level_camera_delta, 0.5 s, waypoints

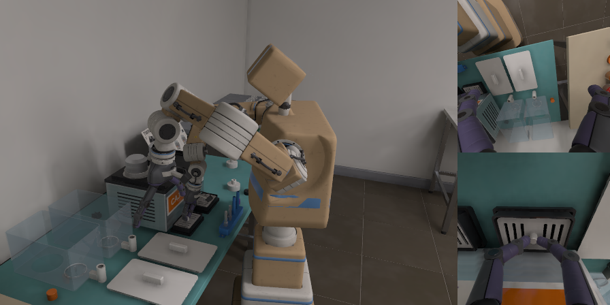R -151 824 1338, -19 98 9, -37 1 -93, 9, tips 0 -14 146, 0 12 146. L -165 507 851, -7 100 4, -49 0 -87, 126, tips 0 94 133, 0 -94 134. Base. Camera 868, 1 37 93, 100 -3 0

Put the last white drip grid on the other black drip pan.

R501500500500499500517t500491500i500510500 L500500500500500500500i500501500 B500501500
